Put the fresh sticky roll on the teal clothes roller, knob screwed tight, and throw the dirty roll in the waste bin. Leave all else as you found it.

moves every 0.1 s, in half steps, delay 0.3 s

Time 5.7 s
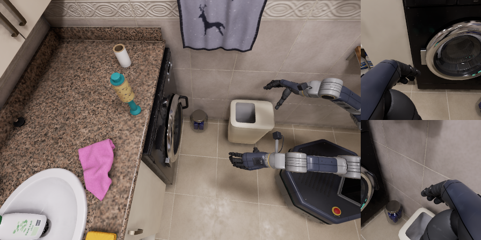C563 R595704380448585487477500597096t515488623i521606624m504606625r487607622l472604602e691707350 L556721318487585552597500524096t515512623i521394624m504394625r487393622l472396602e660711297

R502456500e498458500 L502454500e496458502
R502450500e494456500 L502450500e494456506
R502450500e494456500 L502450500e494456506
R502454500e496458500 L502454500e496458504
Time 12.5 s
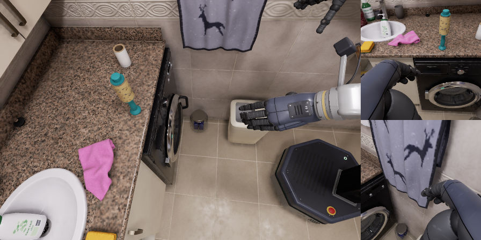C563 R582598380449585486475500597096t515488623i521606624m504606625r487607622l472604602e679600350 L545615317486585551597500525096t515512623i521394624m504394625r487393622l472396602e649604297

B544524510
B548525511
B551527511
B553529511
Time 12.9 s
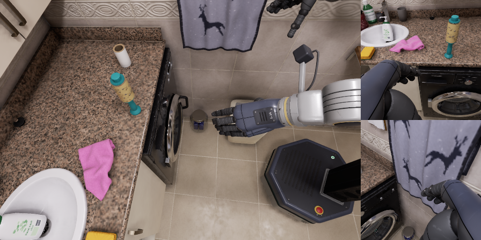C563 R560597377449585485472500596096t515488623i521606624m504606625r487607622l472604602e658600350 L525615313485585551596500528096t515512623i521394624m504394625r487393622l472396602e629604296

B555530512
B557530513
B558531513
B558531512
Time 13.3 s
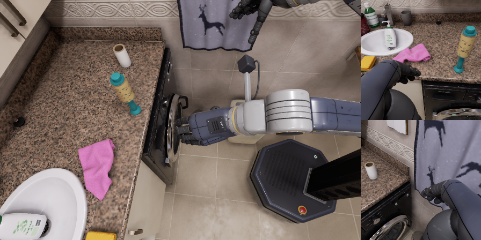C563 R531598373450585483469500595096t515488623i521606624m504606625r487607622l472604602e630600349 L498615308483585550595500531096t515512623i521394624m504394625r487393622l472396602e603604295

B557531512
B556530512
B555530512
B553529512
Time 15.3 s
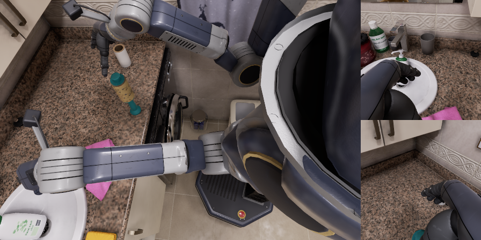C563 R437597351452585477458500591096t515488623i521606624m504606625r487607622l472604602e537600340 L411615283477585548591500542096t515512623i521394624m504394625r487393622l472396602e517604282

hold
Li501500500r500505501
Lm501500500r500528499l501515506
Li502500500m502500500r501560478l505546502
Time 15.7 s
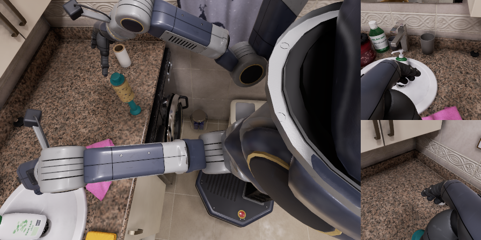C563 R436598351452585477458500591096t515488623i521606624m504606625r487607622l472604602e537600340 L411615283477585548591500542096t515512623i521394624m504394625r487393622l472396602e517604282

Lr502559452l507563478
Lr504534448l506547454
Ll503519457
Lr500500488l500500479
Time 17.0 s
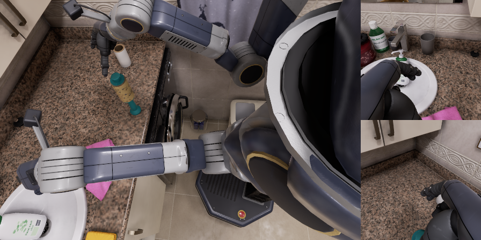C563 R436598351452585477458500591096t515488623i523605624m506606625r488548600l474558604e537600340 L411615283477585548591500542096t515512623i523394624m506394625r490460566l479461560e517604282

Rr500500498l501500496
R504500500502498498500t500506501i501490501m500493500r499501498l501500497 L506502506502504500500t500494501i501510501m500507500
R504500502504496492500t500512501i501485501m500488500 L511514522504510500500t500488501i501515501m500512500
R504500502508494486500t500512501i500486500m500488500l500501498 L519526540508518500500t500488501i500514500m500512500
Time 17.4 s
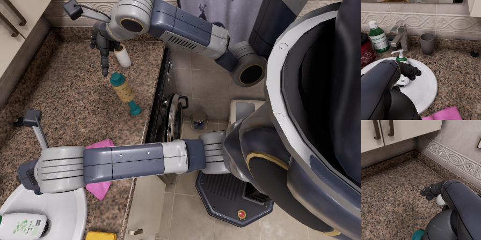C563 R436598351452585477458500591096t515488623i523606624m506606625r490540569l478539562e537600340 L411615283477585548591500542096t515512623i523394624m506394625r490460566l479461560e517604282

R504500502510492484500t500513500i500489500m500488500 L525536555512526500500t500487500i500511500m500512500
R502500502510492484500t500512500i500495500m500488500 L527542561514530500500t500488500i500505500m500512500
R502502502508494484500t500506500i500494500m500490500 L528544565514532500500t500494500i500506500m500510500
R504502502508494484500t500506500i500496500m501495500 L528544567514532500500t500494500i500504500m500505500
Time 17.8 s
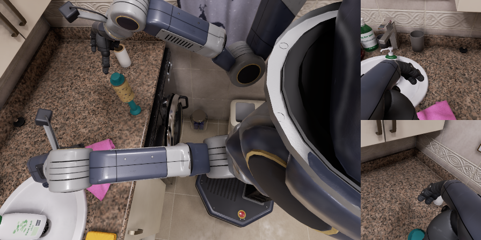C563 R437598352461590480454499589074t515501624i524589625m506593625r490541566l479539560e534598339 L414620291484582555595498530074t515499624i524411625m506408625r490460566l479461560e521606278

R504502502510492484500i500498500m500499500 L528544567516530500500t500494500l500500499
R504502502510492484500t500512499i500495500m500496499r500500498l500500498 L526544567516530500500t500499500m500501500
R504502502508492486500t500501500i500499500m500499500r500499500l501500500 L526544567514530502500t500496500i500503500m500503500
R504502502508492486500l501500500 L526542567514530502500t500501500i500501500m500501500
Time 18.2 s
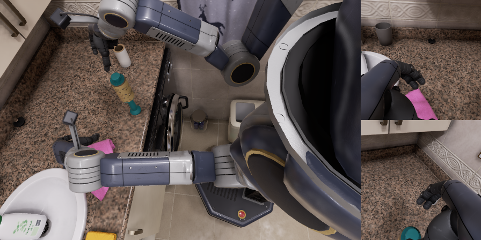C563 R437599352471595485450499587059t515509624i524583625m506584625r490541566l479539560e531597338 L420629304497576565600496509059t515491624i524417625m506417625r490460566l479461560e523607275

R504502502510494484500r500500501l500500501 L528542567514532500500
R504500502510494484500 L527540563514530500500i500499500
R502502502508492484500 L523536555512526500500
R502502502508492484500 L519530544508520500500e475490527
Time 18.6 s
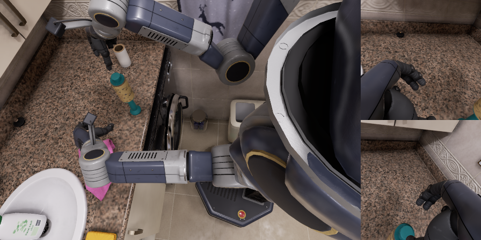C563 R438600353485598491444499583055t515512624i524582625m506582625r490540566l479539559e527594338 L426640321515568572598498482055t515488624i524419625m506418625r490460566l479461559e522607276

R504502502510492484500 L513520532506514500500
R506502502508494488500 L511512522504510500500
R504500500504498494500
hold
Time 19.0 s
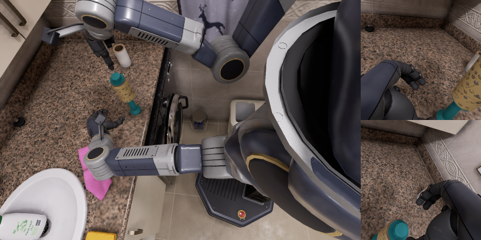C563 R439601353497600498439500579056t515511624i524582625m506582625r490540566l478539560e523591337 L430647331527562574594500466056t515489624i524418625m506418625r490460566l479461559e517605281

hold
hold
hold
R502504500500514500500t500503500i500497500m500497500 L506506508t500497500i500503500m500503500
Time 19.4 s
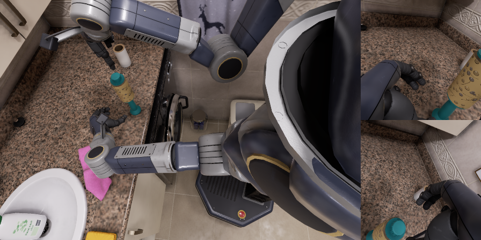C563 R439601353500600500438500579056t515511624i524582625m506582625r490540566l478539560e522591337 L431647332528562574593500464056t515489624i524418625m506418625r490460566l479461559e517605281

R502510500500528500500t500506500i500495500m500495500 L508512516t500495500i500502500m500502500
R502512498500534500500i500495500m500495500 L510516520t501486499i499507500m500506499r500499498l500500498
R502512498500534500500t500505500i500498500m500498500r500500499 L509518522t500497500i500502500m500502500r500499500l501500500
R502512500500534502500t501513498i499494499m500494498r500500497l501500498 L511518524t500502500i501500500r500500501l500500501
R502512500500534500500t500503500i500498500m500498500r500500499l501500500 L511518524i500498500
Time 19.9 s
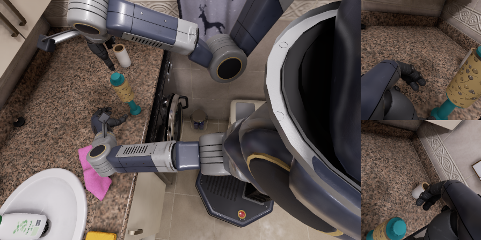C563 R439602353500600500450500586049t515515624i524578625m506579625r490540566l478539560e521589336 L432649334528562573593500464050t515486624i524420625m506420625r490460566l479461559e517605281

R502512500500532500500t500497500i500501500m500500501r500500501 L511518522i500499500
R502512500500532500500i500503501m500502501l500500501 L511518522
R502512500500534500500 L511518524
R504512500500534500500 L511518524
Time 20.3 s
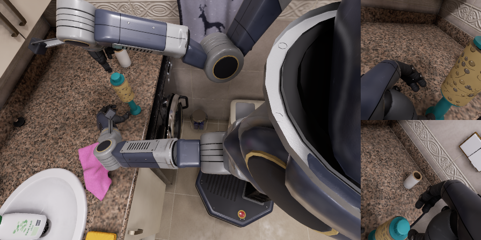C563 R439605353500600500474500597036t516523624i523574625m506575625r490540565l479539559e518585334 L433654339528562573593500464048t515485624i524422625m506422625r490460566l478461560e517604282

R502514500500534500500 L511518524
R502514500500534500500 L511518522
R502516498500532500500 L509516522
R502518498500532500500 L511516522
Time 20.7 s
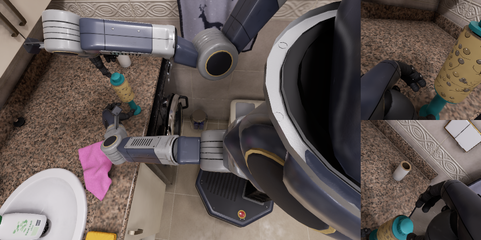C563 R439608353500600500499500600044t515517624i523577626m506576625r490540566l479539560e513580333 L435658345528562574593500464048t515485624i524422625m506422625r490460566l478461560e517604283

R502520500500534500500 L512514518
R504524502500534500500 L510512516
R504528502500532502500 L508508514
R502528502498528502500 L506506510
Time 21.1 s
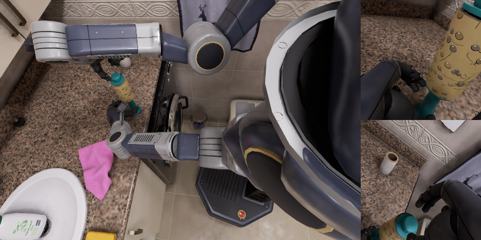C563 R438613352500600500525500597044t515517624i523577626m506576625r490540566l479539560e508574333 L437662349528562574593500464048t515485624i524422625m506422625r490460566l478461560e517604285

R502516500498516500500
R504504500 L502500502
hold
hold
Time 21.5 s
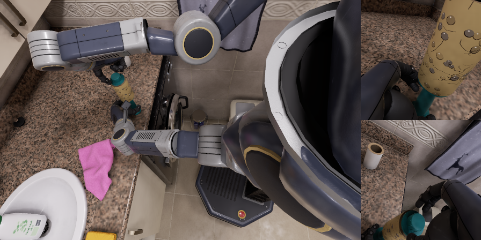C563 R438619353500600500546500589044t515517624i523577626m506576625r490540566l479539560e504569335 L438664352528562574593500464048t515485624i524422625m506422625r490460566l478461560e516603286

hold
hold
L504500498
hold
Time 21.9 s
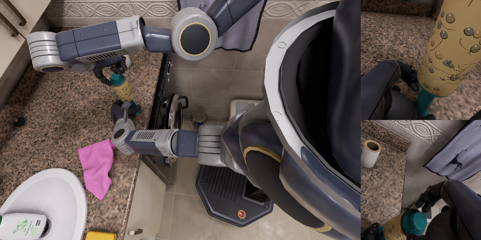C563 R438619352500600500546500589044t515517624i523577626m506576625r490540566l479539560e504569335 L438664352528562574593500464048t515485624i524422625m506422625r490460566l478461560e516603286

R506498500
hold
hold
hold
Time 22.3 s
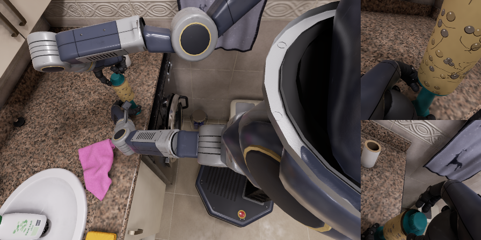C563 R438619353500600500546500589044t515517624i523577626m506576625r490540566l479539560e504569335 L438664352528562573593500464048t515485624i524422625m506422625r490460566l478461560e516603285

R504500502t500509500i500490499m500492500 Lt500491500i500508500m501508500
Rt500512500i500487499m500488500 L504498498t500488500i500512500m501512500
R504500502t500512500i500487500m500488500 Lt500488500i500512500m500512500
Rt500509500i500496500m500495500 Lt500489500i500511500m500511500
Rt500499500i500501500m500499499 Lt500495500i500505500m500506500
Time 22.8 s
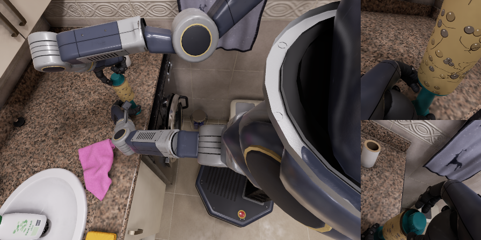C563 R439619353500600500546500589031t515524624i523569625m506570625r490540566l479539560e504569335 L438664352528562573593500464035t515479624i524428626m507428626r490460566l478461560e517603285

Rt501514496i499495498m500493497r500500498l500500499 Lt500500499i500501499m500502499
Rt503528489i498486495m499485493r500500497l500500497 Lt501486495i499506497m499507496r500500498l501500499
Rt504532487i498484495m499483493l501500497 Lt503472489i498513495m499513493r500500497l501500497
Rr500500497 L502498500t504464485i497517494m499518492
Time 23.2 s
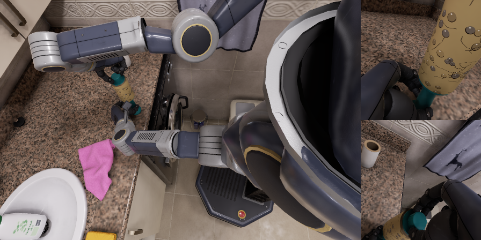C563 R439619353500600500546500589024t515526625i523565625m506566625r490540566l479539560e504569335 L438664352528562574593500465023t515473625i524436626m507435626r490460566l478461560e517603285

Rt503531487i498483494m500482492r500500497l501501497 Lt504465485i497517494m499518492r500500497l501500497
R504502500t503532487i498482494m500481492 L502502500t504464484i497518494m499519492r500500497l501500498
R504506500r500500497 L502508500r500500497l501500498
Rr500501497l500500498 Lt504465484i498517494m499518492r500500497l500500498
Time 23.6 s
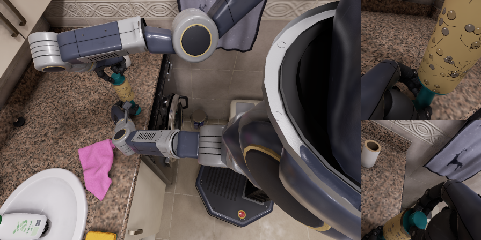C563 R439619353500600500546500589021t515529624i524564625m506566625r490540562l479539556e504569335 L439664352528562573593500464019t515471624i523437625m506436625r490460563l479461557e517603285

Rt504534485l500500498 Lt504466485i498516494m499517492r500500497l500500498
Rt503532486i496485494r500501497l500500498 Lt503468487i498515495m500516493l500500498
Rt503531487m498483493l500501498 Lt503469488i498514495r500499497l500499498
R502504502500496500500t503530488i497486495m498484493r500501498 Lt502471489i498513496m500514494
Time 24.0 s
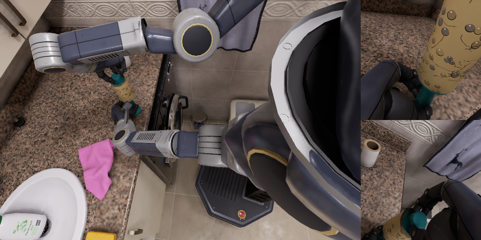C563 R439619352500600500546500589021t515528624i525563625m507565625r490541559l479540554e504569335 L439665352528561574593500464019t516471624i524438625m505436625r490460560l479460554e516603286

R504504502500478500500 Lt502472489l500499499
R504504502500456500500t504532487i498485495m500484493r499501499l500501499 Lt501473490i497512496m498513495r499499499l500499499
R504502502500446500500t503533487r499502499 Lt501474490
R504502500500440500500e550556493 Lt501474491r500498499l500499499
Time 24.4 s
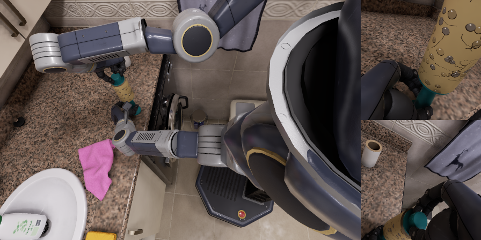C563 R439620352500600500540500592021t516528624i523563625m505564625r490542556l478541551e506572334 L438665352528561574593500464019t516471624i524438625m507436625r490459557l479459552e516603286

R502504500500422500500t498532486m499486494 Li499512496m499512495
R502504500500404500500t494532487
R502504498500396500500 Lt499473490m500511496
R502504498500394500500t490530488m501488495
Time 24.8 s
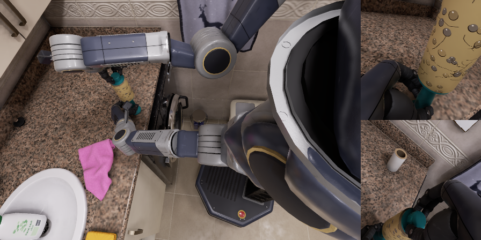C563 R439620353500600500494501600020t524528624i523564625m506562624r490543556l478542551e517585333 L438665352527562574594500465019t518472624i523438625m506437624r490458556l478458551e516603286

R504504500500394500500
R504504500500394500500 L504504498t497473489
R504504502500394500500
R504504504500394500500t499529488i498486495m500484493
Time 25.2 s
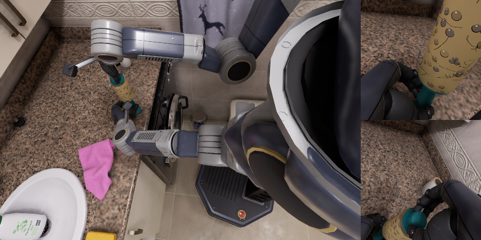C563 R439619352500600500425500567021t517529624i523564625m506565625r490543556l478542550e531598341 L438665352527562574594500465019t518472624i524438625m506437624r490457556l478458551e516603286

R502504504498394500500
R502504502498396500500
R502504502500396500500e457482527 Lt498472489
R502504502500394500500t502530488
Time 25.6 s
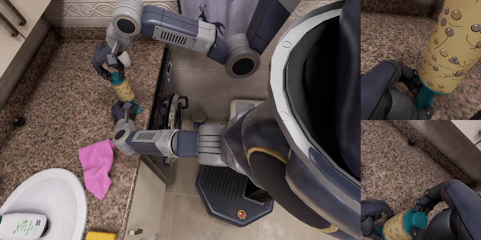C563 R439619352501600500400501503021t513528624i524563625m506565625r490543556l478542550e535601348 L438665352527562574594500465019t517472624i524438625m506437624r490457556l478458551e516603286

R502504502498394500500
R502504502498396500500t503531488m499483493
R502504502498396500500
R502504502500396498500
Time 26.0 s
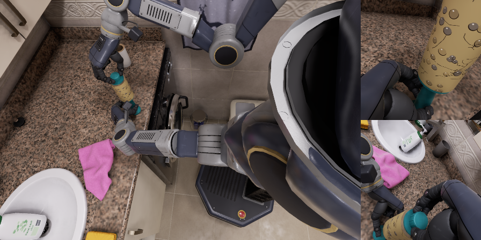C563 R439619352500600501434500425021t513528624i524563625m507566625r490543556l478542550e522595357 L438665352527562574594500465019t517471624i524438625m506437624r490457556l478458551e516603286

R502504504500400498500t504531488i498486495
R504504502500406500500 Lt497472489
R504504502500436500500
R504504502500474498500
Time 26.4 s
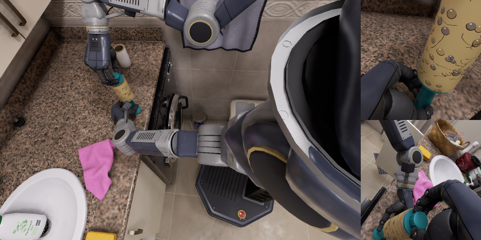C563 R439619352500600500505500400021t513528624i524563625m507565625r490543556l478542550e506580365 L438665352527562574594500465019t517471624i524438625m506436624r490457556l478458551e516603286

hold
hold
Rt504528490i497488496m498485494
Rt502513497i499495499m499493498
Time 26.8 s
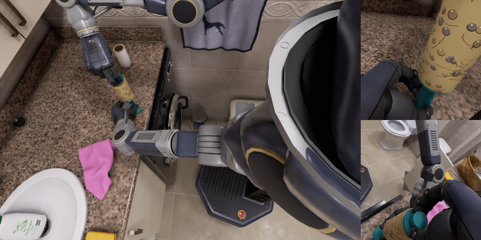C563 R439619353500600500533500406021t513528624i525562625m507565625r490543556l478542550e501572367 L438665352528562574594500465019t516471624i524438625m506436625r490457556l478458551e516603286

Rt500499500i500501500m501500500
Rt500498500i501502500m501502500
Rt500497500i500503500m501503500
Rt500497500i500503500m500504500
R502502502t500494500i500508500m500507500r500499502l500499501
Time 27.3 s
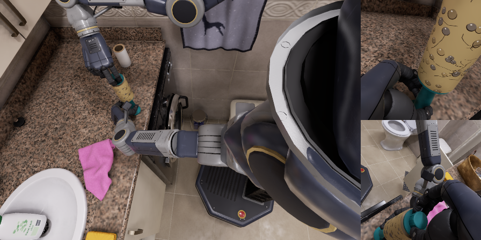C563 R439619353500600500533500406024t514527624i525564625m507566625r490543556l478542550e501571367 L438665352528562574594500465019t516471624i524438625m506436625r490457556l478458551e516603286

Rt501495500i499509500m500508500r500498506l501498505
Ri499509501m499507501r500498504l500498504
Ri499508501m499505501r501497504l501498506
Ri499506501r501498504
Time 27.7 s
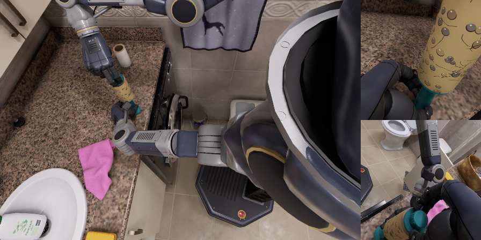C563 R439619353500600500533500406035t514521624i525570624m507572624r490542558l478541552e500571367 L438665352528562574594500465019t516471624i524438625m506436625r490457556l478458551e516603286

R502500498l501500504
R502498498i500499500m500502501r500500502l500500502 Li497513495
R504494498i501496500r499500502
R504488500m500498501l500500501
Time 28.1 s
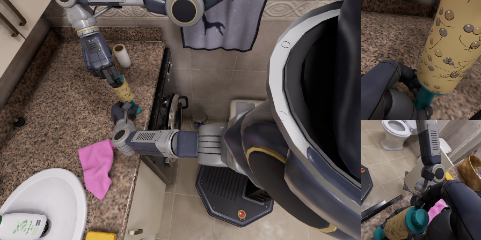C563 R439619353500600500533500406041t515520624i523577626m506575625r491539563l479539558e500571367 L438665352528562574594500465019t516471624i524438625m506436625r490457556l478458551e516603286

R502488500500526502500m500497500r500501501
R500494498500564502500i500499500m500497500r500501501
R502500498500588500500m500498499e557578471 L506506498500500500500
R504500500500598500500
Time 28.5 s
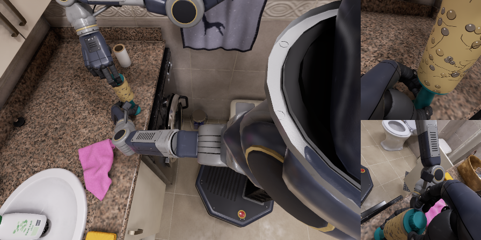C563 R439618353500600500531500405040t515520624i524574626m506576626r490539565l478539559e501572367 L438665352528562574594500465019t515471624i524438625m506436625r490457556l478458551e516603286

R504500500500602500500
R502498500500604500500t500501500 Lt498471489
R500498498500604500500
R502500498500604500500
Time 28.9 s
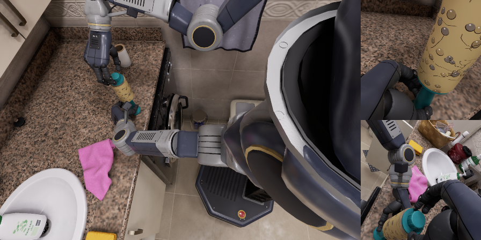C563 R439618353500600500456500410039t515520624i524574626m506573625r490540566l478539560e517591359 L438665352528561574594500465019t515471624i524438625m506436625r490457556l478458551e516603285

R502500498500604500500e555526463
R500498498500604500500
R500498498502604500500
R500500498502604500500
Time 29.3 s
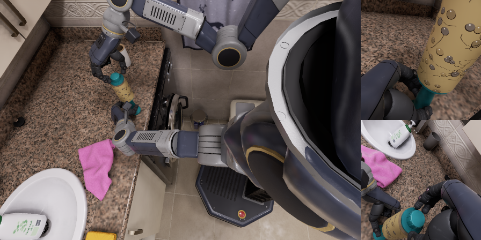C563 R439618353501600500405500469038t515520624i524574626m506573625r490540566l478539560e531600352 L438665352528561574594500465019t515471624i524437625m506436625r490457556l478458551e516603286

R500500498500604500500
R500498498500604500500
R500498498502604498500
R500500498502604498500
